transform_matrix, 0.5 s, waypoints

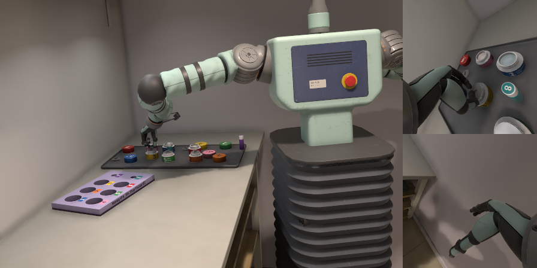R 379 -136 163, -1 0 -100, 100 0 -1, 81, tips 13 -10 103, 18 89 104, 3 90 105. L 319 582 43, 0 0 -100, -72 -69 0, 1, tips 15 -29 89, 16 -49 90, 5 -36 57. Base. Camera -1452 465 544, 97 -5 -25, -7 -99 -8
right matrix: 0.001 1.000 -0.005 0.379 1.000 -0.001 -0.002 -0.136 -0.002 -0.005 -1.000 0.163; gripper: 0.081; thumb: 0.013 -0.010 0.103; index: 0.018 0.089 0.104; middle: 0.003 0.090 0.105
left matrix: 0.689 -0.724 0.001 0.319 -0.724 -0.689 0.001 0.582 0.001 -0.001 -1.000 0.043; gripper: 0.001; thumb: 0.015 -0.029 0.089; index: 0.016 -0.049 0.090; middle: 0.005 -0.036 0.057
base: 0.000 0.000 0.000

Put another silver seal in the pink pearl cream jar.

right matrix: 0.001 1.000 -0.005 0.379 1.000 -0.001 -0.001 -0.136 -0.001 -0.005 -1.000 0.163
left matrix: 0.746 -0.666 0.000 0.330 -0.666 -0.746 -0.002 0.647 0.001 0.002 -1.000 0.060; gripper: 0.006; thumb: 0.015 -0.026 0.090; index: 0.015 -0.052 0.091; middle: 0.006 -0.036 0.063
